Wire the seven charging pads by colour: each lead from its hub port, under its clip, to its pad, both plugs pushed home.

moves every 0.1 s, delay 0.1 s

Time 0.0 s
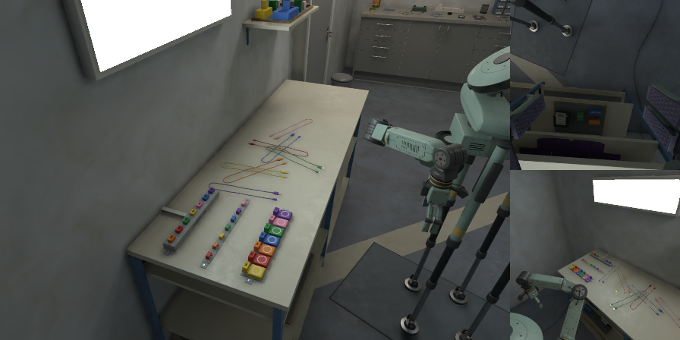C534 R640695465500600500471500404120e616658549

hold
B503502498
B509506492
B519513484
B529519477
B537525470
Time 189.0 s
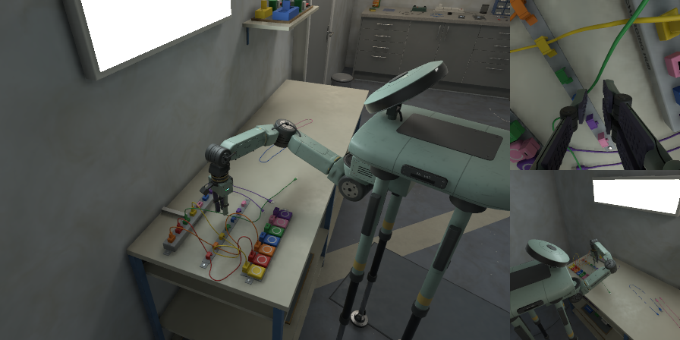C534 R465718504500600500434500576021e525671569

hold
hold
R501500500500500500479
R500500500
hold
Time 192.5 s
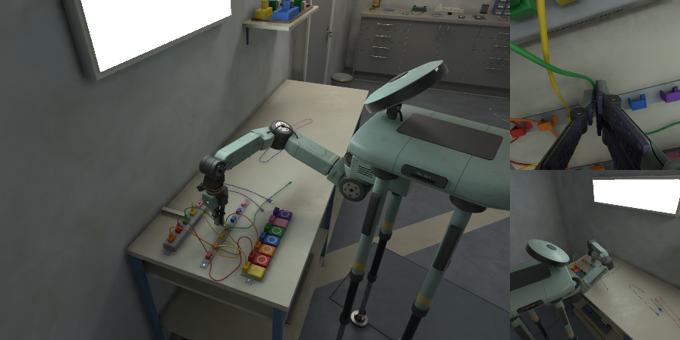C534 R461722493500600500562500578002e521667560

R500498499500501500500
hold
hold
hold
R500500500500499500504
R500496501500496500500
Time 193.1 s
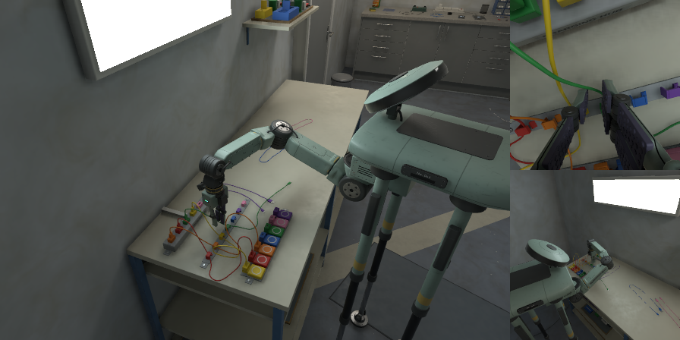C534 R461721493500600500564500577018e521667560

R501491502500492500512
R501483503500488500500
R501477504500487500513
R502474504500487500500
R502477504500488500500
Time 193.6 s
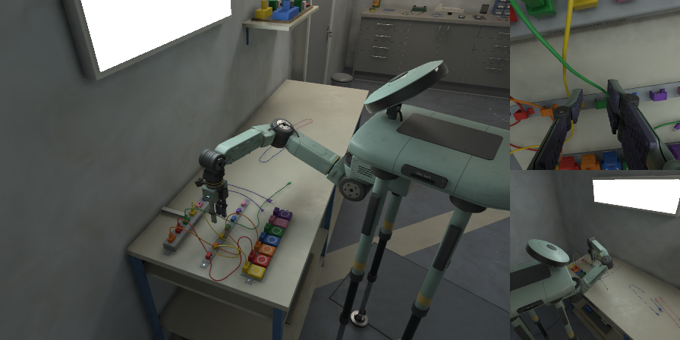C534 R461714494500600500551500586035e522665560

R501487503500493500500
hold
R500500500
hold
R501501500500499500482
R504504501500491500500
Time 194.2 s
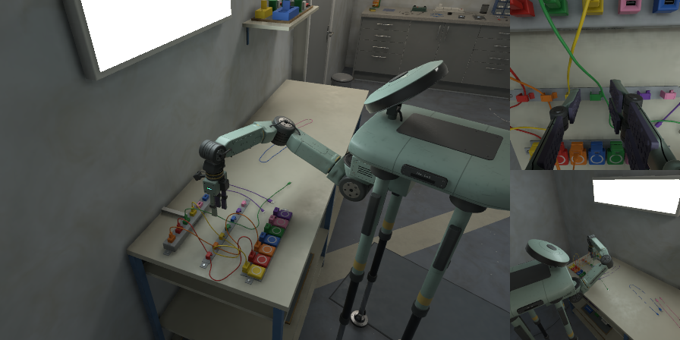C534 R461708495500600500541500591038e523662560

R508508502500482500500
R510513503501477500500
R510517503501476500500
R507520502500484500500
R504522501500492500500
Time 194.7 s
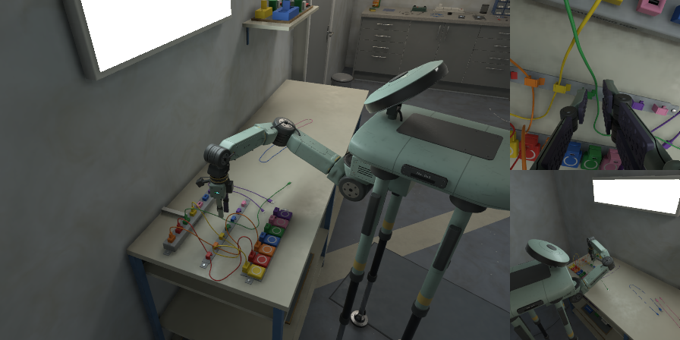C534 R465713496500600501511499599020e523666564

R501521500
R500518499500500499480
R500512500
hold
hold
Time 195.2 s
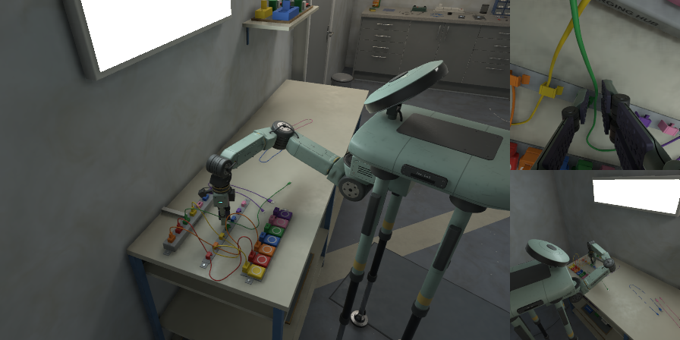C534 R466723496501600501504499600014e523671566

hold
hold
hold
hold
hold
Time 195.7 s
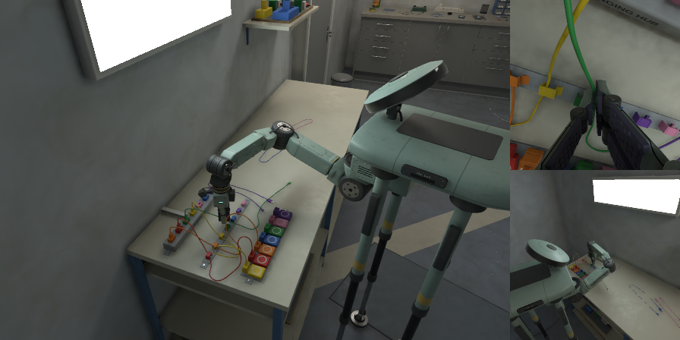C534 R466723496500600500504500600002e523671566

hold
R498496505500511501500
R496494509500522501500
R495499510500524500500
R495508507500520500500
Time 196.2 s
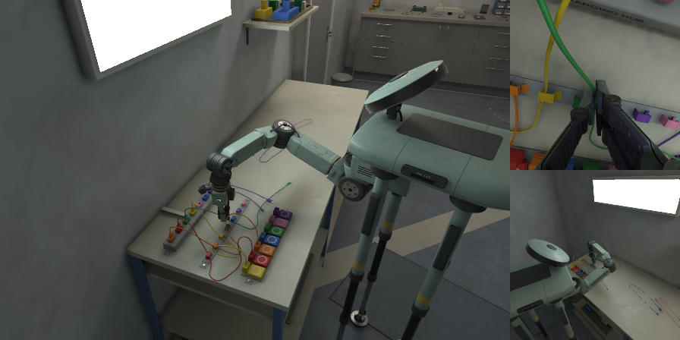C534 R465721498500600500520500598001e524669566

R495513501500516500500e498506500
R496512494500512500500
R495507488500513500500
R493501486500515500500
R494496488500513500500
